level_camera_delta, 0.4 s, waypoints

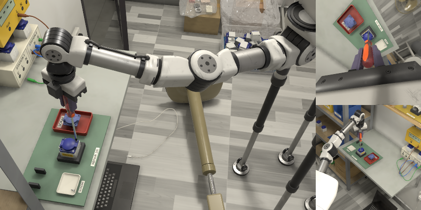R -248 811 630, -7 100 0, 83 6 -55, 22. Base. Camera 1066, 0 79 61, 100 0 0

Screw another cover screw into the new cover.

R498511500499520500478
